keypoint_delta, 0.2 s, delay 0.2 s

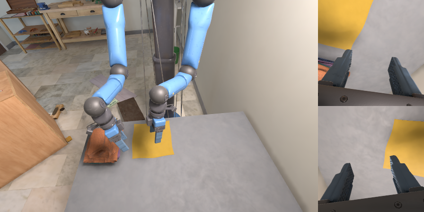R -199 605 336, 30 94 -18, -32 28 91, 64. L -57 619 381, -14 96 -24, 36 -17 -92, 64. Base. Camera 1643, -5 73 68, 100 6 0

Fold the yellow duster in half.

R496501500501499501501499501 L496499500501500501501501501 B458527577
